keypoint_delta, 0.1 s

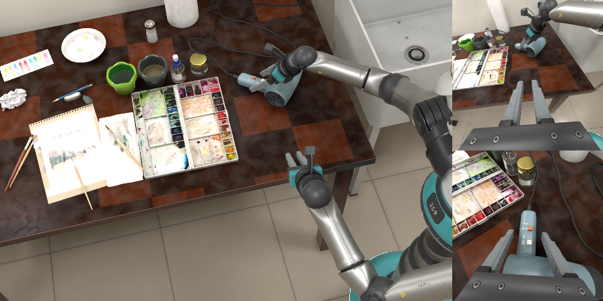R 34 1638 1255, -57 78 26, 48 6 87, 61. L 118 1506 896, -16 57 81, 98 3 18, 18. Camera 1686, -4 85 52, 100 4 0

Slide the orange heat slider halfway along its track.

R498512501500500499500500499 L500500500
